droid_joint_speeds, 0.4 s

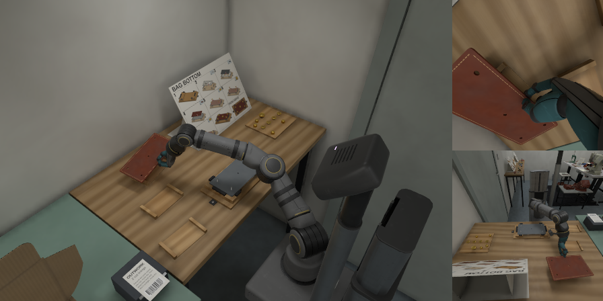R joints 29 60 84 56 -65 67 -162, 695 72 94, 92 24 -30, -32 5 -94, 0, tips 20 53 95, 23 61 105, 5 29 66. Torso joints 341. Base. Camera -142 712 1006, 46 -60 -65, -79 -62 1

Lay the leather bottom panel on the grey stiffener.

[-0.01, 0.00, -0.01, -0.02, 0.01, 0.01, -0.01, 1.00, 0.000, 0.000, 0.000, 0.000, 0.000, 0.000, 0.000, 0.000, 0.000, 0.000, 0.000, 0.000, 0.000]
